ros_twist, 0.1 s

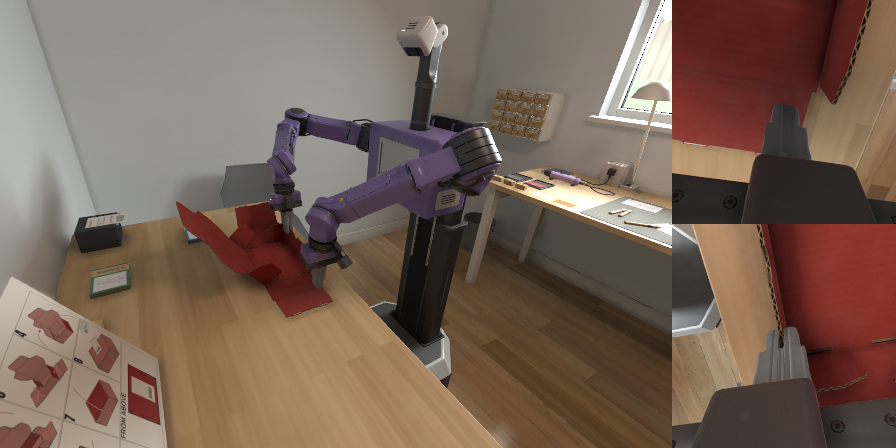R 482 -89 67, 0 18 -98, 100 0 0, 2. L 509 179 40, 1 -14 -99, -100 0 -2, 0. Base. Camera 838 816 579, -46 -77 -45, -87 50 3

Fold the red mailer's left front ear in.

right_twist: {linear: {x: 0.000, y: 0.000, z: 0.000}, angular: {x: 0.00, y: 0.00, z: 0.00}}
right_gripper: {position: 0.000}
left_twist: {linear: {x: -0.094, y: -0.097, z: -0.001}, angular: {x: 0.00, y: 0.06, z: 0.03}}
left_gripper: {position: 0.000}
cmd_vel: {linear: {x: 0.000, y: 0.000}, angular: {z: 0.00}}
